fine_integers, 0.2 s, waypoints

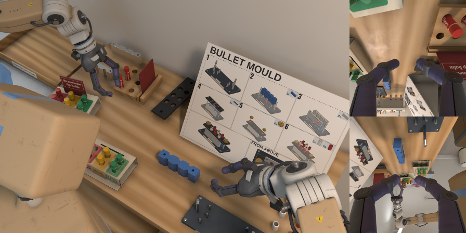R 380 -141 175, -6 74 -67, -100 -7 0, 24, tips 0 -21 146, 0 20 147. L 427 323 106, 12 -40 -91, 96 29 0, 28, tips 0 23 146, 0 -22 147. Base. Camera -34 -427 1009, 44 46 -77, 70 -71 -3
38042,-14051,17453,-18024,16758,7956,2419,0,-2086,14595,0,1992,14669,42651,32314,10637,16491,22334,-3653,2803,0,2263,14580,0,-2200,14672,0,0,0

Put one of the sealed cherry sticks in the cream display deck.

38026,-14049,17455,-18028,16762,7964,2424,0,-2072,14648,0,2023,14678,46251,35472,10577,13685,23981,-2951,2853,0,2286,14572,0,-2278,14662,-2,2,0
